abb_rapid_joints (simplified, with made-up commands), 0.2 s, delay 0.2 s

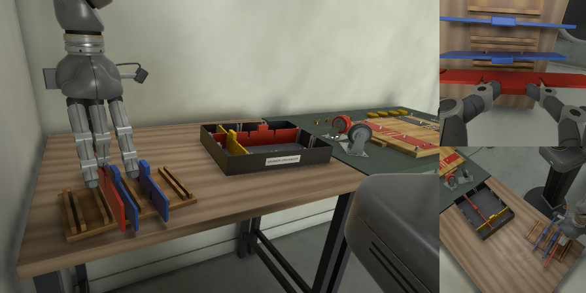R joints -92 52 -55 84 21 81 161, 385 527 142, -2 -1 -100, -90 -43 2, 31, tips 0 -28 175, 30 114 165, 0 27 177, -30 111 168. Torso joints 760. Camera -103 379 367, 91 -15 -40, -14 -99 7
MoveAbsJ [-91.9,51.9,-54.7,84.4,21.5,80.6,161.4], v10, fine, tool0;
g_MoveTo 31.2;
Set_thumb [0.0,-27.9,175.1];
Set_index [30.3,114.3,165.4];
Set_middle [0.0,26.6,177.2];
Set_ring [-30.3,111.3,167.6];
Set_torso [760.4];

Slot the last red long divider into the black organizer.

MoveAbsJ [-89.5,44.9,-55.8,86.8,14.2,83.7,149.4], v300, fine, tool0;
g_MoveTo 16.4;
Set_thumb [0.0,-3.2,165.8];
Set_index [30.3,101.3,173.7];
Set_middle [0.0,-9.5,161.3];
Set_ring [-30.3,103.5,172.5];
